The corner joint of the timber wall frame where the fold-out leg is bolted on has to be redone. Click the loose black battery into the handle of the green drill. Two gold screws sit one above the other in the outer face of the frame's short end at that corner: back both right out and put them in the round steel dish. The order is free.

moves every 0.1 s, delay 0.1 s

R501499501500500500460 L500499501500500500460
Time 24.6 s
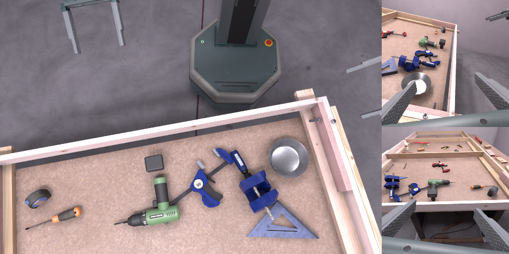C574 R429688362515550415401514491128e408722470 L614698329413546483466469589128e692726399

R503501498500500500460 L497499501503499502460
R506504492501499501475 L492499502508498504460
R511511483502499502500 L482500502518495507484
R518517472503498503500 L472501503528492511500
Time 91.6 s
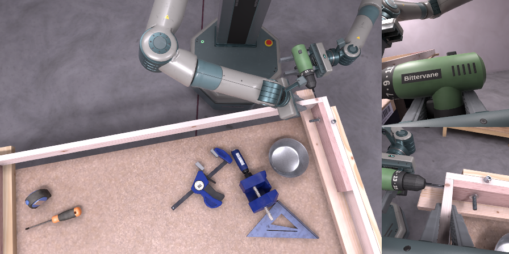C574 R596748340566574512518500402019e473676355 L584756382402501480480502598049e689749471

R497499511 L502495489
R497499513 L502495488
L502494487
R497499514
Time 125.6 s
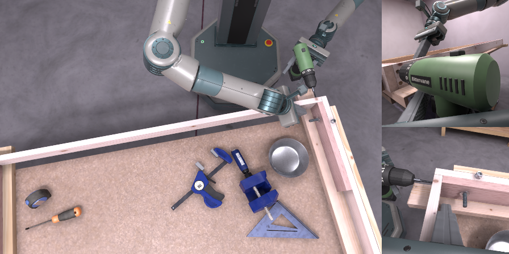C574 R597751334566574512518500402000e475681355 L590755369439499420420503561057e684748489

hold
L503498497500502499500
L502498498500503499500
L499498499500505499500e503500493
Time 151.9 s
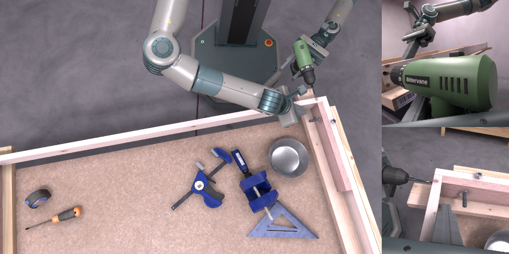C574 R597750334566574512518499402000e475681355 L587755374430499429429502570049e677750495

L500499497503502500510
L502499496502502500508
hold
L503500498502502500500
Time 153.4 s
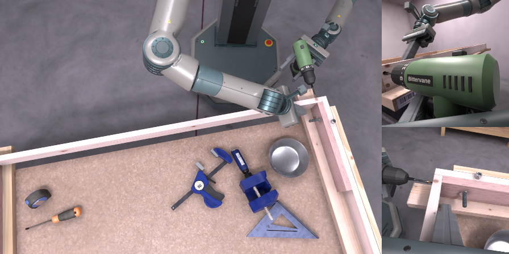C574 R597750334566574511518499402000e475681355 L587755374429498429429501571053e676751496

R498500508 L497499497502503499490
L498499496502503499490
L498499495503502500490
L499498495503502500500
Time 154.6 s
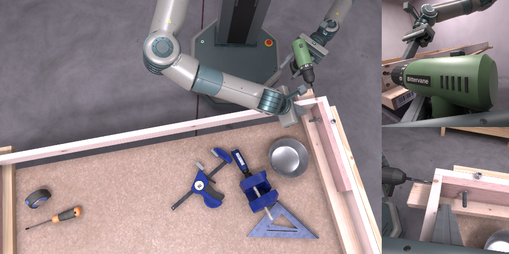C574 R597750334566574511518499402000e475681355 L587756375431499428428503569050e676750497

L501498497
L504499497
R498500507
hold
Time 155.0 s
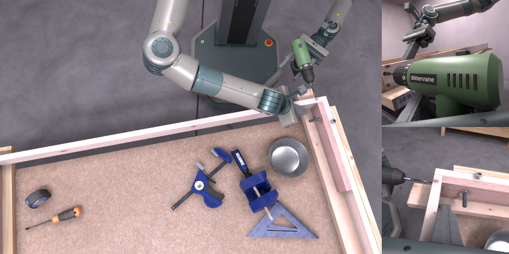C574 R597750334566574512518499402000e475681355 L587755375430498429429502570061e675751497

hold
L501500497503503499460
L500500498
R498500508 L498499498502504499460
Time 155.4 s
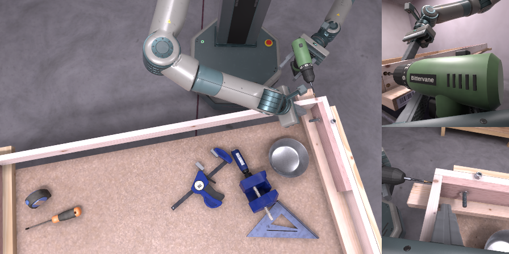C574 R597750334566574512518499402000e475681355 L587755375430498429429501570059e675751497

L497499498502505499490
L497499498502505499490
R498500509 L498499497503504499490
L499499495503503500490
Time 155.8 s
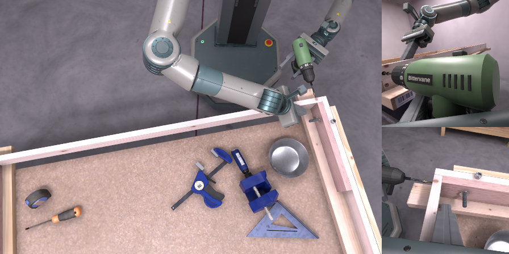C574 R597750334566574512518499402000e475681355 L587755376429498429429502571053e675750498

L500499494503502500500
hold
L501498494
L501498494
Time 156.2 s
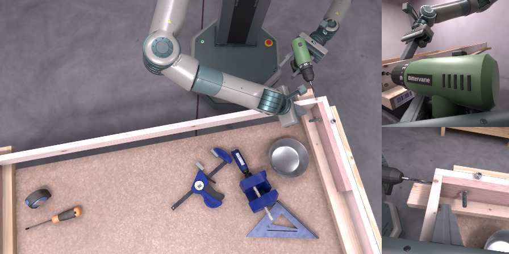C574 R597750334566574511518499402000e475681355 L586755377430498428428502570052e675750499

L501499494
L501499494
hold
L501499494503503500500
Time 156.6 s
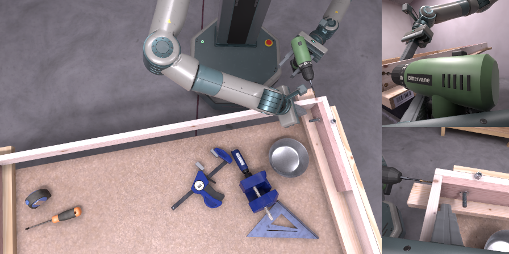C574 R597750334566574512518499402000e475681355 L586755377430498428428502570052e674750500

hold
L501500495
L501500496
hold
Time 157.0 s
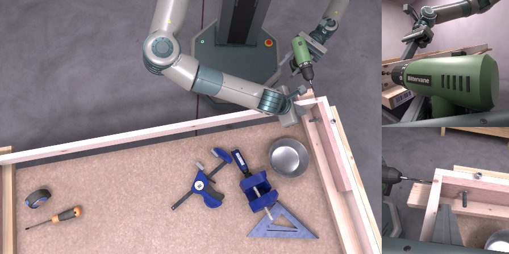C574 R597750334566574512518499402000e475681355 L586755377431498428428501569051e672750501

R498500508 L501500497
L501499497
L501500498503503499490
hold
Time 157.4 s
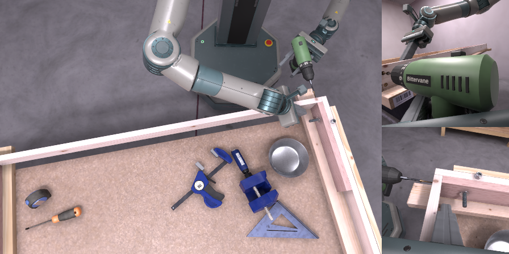C574 R597750334566574512518499402000e475681355 L586755377430498428428501570050e672750501

L501500498502503499510
R498500507 L501500498502503498507
L501501500
R498500506 L503500500
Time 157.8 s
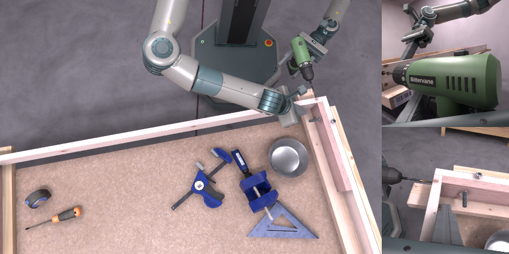C574 R597750334566574512518499402000e475681355 L586755377430498429429501570060e673750500

L503500499
hold
hold
hold
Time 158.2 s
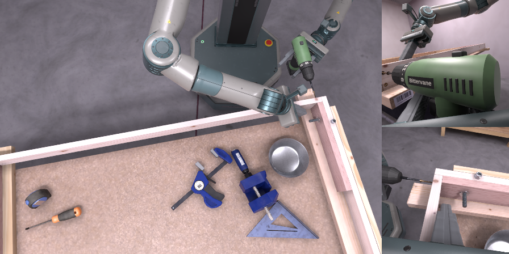C574 R597750334566574512518499402000e475681355 L587755378429498429429501571059e674750500

hold
R498500507 L500499498502502499460
L499499498502502499460
R498500508 L499499498502503499460
R498500509 L498499495502504499490
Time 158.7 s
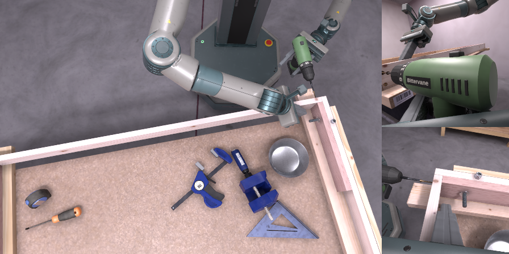C574 R597750334566574511518499402000e475681355 L587755378429498429429501571051e674750501

R498500510 L498499494502504499490
L499499493502503499490
L500499493502502499490
L501499492502502499500
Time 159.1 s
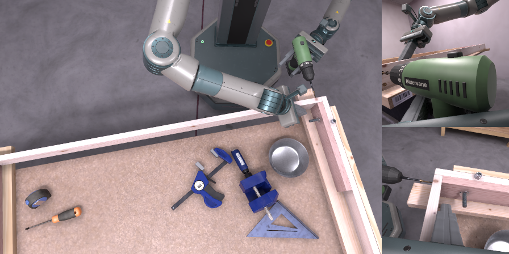C574 R597750334566574512518499402000e474681355 L586755378430498429429501570050e673750501

hold
hold
L501499493503503499500
hold
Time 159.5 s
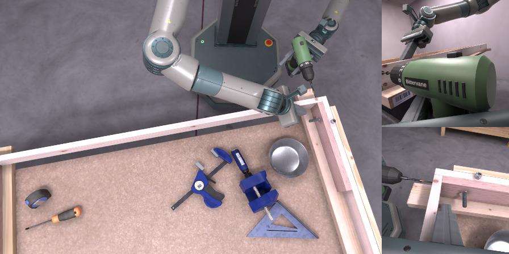C574 R597750334566574512518499402000e475681355 L586755378430498428428501570049e672750502

hold
hold
hold
hold
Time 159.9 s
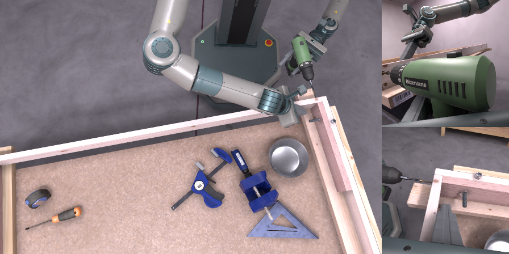C574 R597750334566574512518499402000e475681355 L586755378431498428428501569049e672750502

R498500509 L502499494503504499510
R498500508 L503499494503504499508
R498500507 L504499494
hold
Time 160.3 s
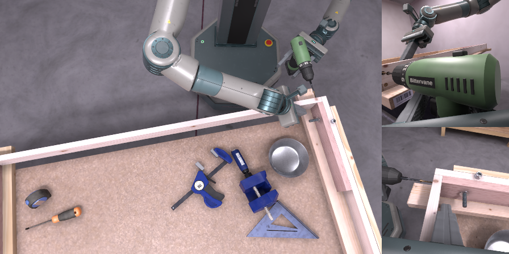C574 R597750334566574512518499402000e475681355 L586755377430498429429501570061e673750500

R498500506
L502500496
L502500496502501499506
hold
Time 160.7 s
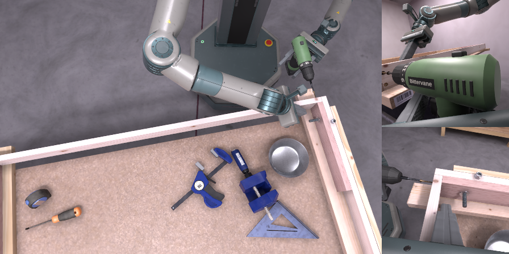C574 R597750334566574512518499402000e475681355 L587755377429498429429501571060e674750500

hold
hold
R498500507 L500500497502505499500
L498500498503508499500
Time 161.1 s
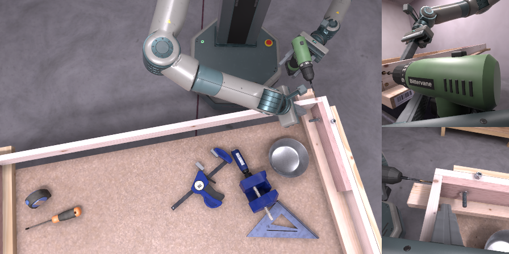C574 R597750334566574512518499402000e475681355 L587755377430498429429501570060e673750501

R498500508 L495500499503512499500
R498500509 L494499500503514498490
L494499500502513499500
L496498498503510499460
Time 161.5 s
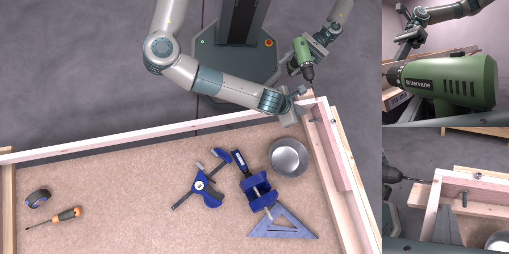C574 R597750334566574511518499402000e474681355 L586756379423498436436501577055e676750498

L496498498503507499460
L497498496503505498490
L499498494503501498490
L501498493503499499490
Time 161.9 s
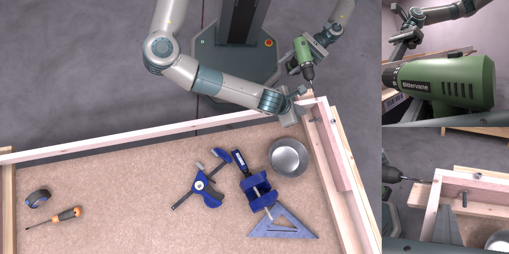C574 R597750334566574512518499402000e474681355 L585756380421498439439501579051e677750496

R498500510 L502498492503498499490
hold
hold
hold
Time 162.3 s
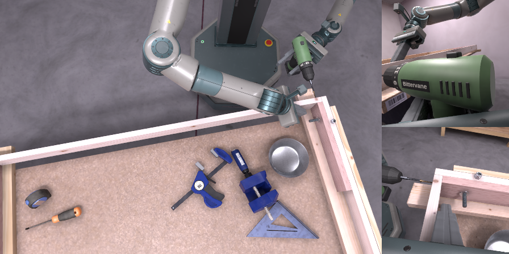C574 R597750334566574512518499402000e474681355 L584755379424498435435501576049e676750498

hold
L502499494
hold
hold
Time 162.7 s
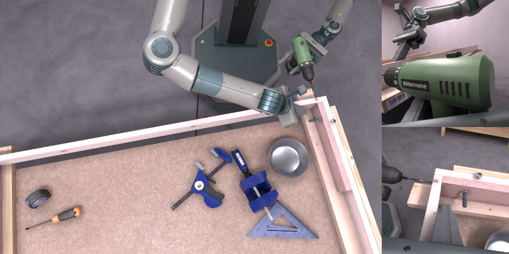C574 R597750334566574512518499402000e474681355 L585755379424498435435501576049e675750498

R498500508 L502499494503502499510
R498500507 L503499494503503499507
R499500506
R499499505 L503500499
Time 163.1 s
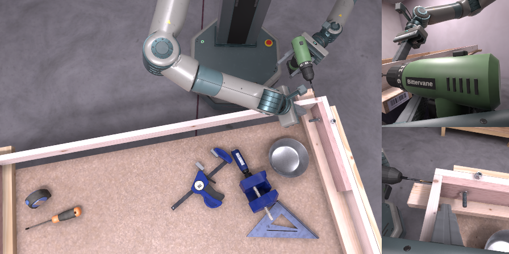C574 R597750334566574512518499402000e474681355 L585755378424498435435501576059e676750497

hold
hold
hold
hold
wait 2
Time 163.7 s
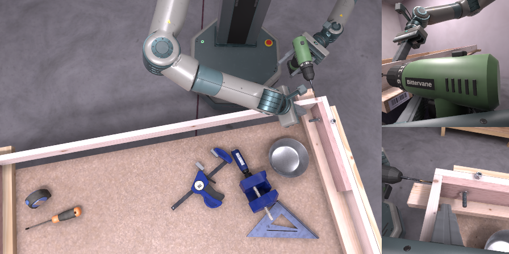C574 R597750334566574512518499402000e475681355 L586755379423498436436501577059e677750497

L500500498502501499494
R499500504 L500500499
R499500503 L500500499
R499500502 L500500501503502499500
L499500502
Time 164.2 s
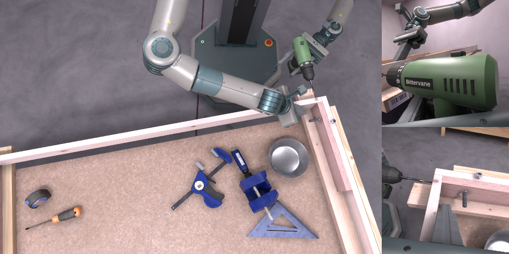C574 R597750334566574512518499402000e475681355 L585755379424498435435502576056e676750498

L499500504
R499499502 L498500506
L498500508
hold
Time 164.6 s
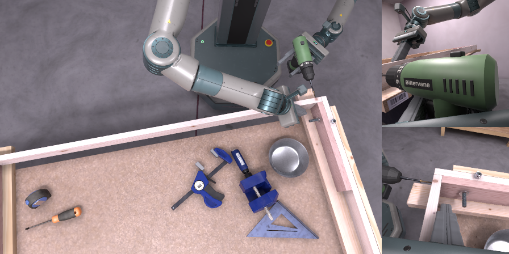C574 R597750334566574511518499402000e475681355 L585755379423498436436501577055e676750498

L499499506
hold
hold
hold
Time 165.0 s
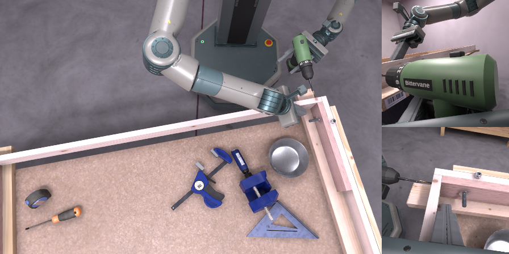C574 R597750334566574511518499402000e475681355 L585756381423499436436500577055e677749499

R500496501
R500491500
R500478499
R500468499500502500500
R500463502502506500500e496471499
